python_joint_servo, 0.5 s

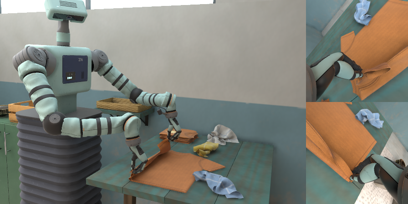R joints 36 20 -40 79 58 -99 73, 466 -111 846, -40 0 -92, 92 0 -40, 0, tips 13 30 105, 17 42 105, 4 41 104. L joints 38 30 -31 80 69 -104 68, 501 205 899, -41 -2 -91, -91 -4 41, 0, tips 11 -34 105, 18 -41 105, 3 -41 105. Torso joints 361. Base. Camera 985 -1119 1324, -40 90 -16, 91 41 3
right.servo_j([0.632, 0.348, -0.701, 1.370, 1.019, -1.728, 1.274])
right.gripper.move(0.000)
right.move_thumb(0.013, 0.030, 0.105)
right.move_index(0.017, 0.042, 0.105)
right.move_middle(0.004, 0.041, 0.104)
left.servo_j([0.665, 0.523, -0.547, 1.398, 1.209, -1.822, 1.183])
left.gripper.move(0.000)
left.move_thumb(0.011, -0.034, 0.105)
left.move_index(0.018, -0.041, 0.105)
left.move_middle(0.003, -0.041, 0.105)
torso.move(0.361)
base.move(0.000, 0.000, 0.000)

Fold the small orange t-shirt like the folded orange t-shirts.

right.servo_j([0.702, 0.303, -0.684, 1.202, 1.097, -1.741, 1.210])
right.move_thumb(0.018, 0.071, 0.080)
right.move_index(0.015, 0.017, 0.090)
right.move_middle(0.004, 0.030, 0.097)
left.servo_j([0.815, 0.411, -0.558, 0.980, 1.182, -1.686, 1.018])
left.move_thumb(0.018, -0.073, 0.080)
left.move_index(0.014, -0.014, 0.088)
left.move_middle(0.004, -0.029, 0.097)
